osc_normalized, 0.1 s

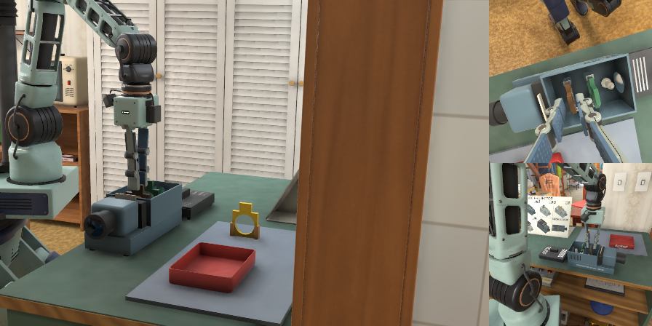R 334 -264 131, 0 1 -100, 36 93 1, 22. Camera 514 -1510 436, 4 98 -21, 100 -4 3

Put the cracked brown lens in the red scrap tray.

[-0.005, 0.001, -0.004, 0.000, 0.000, 0.000, 0.68]
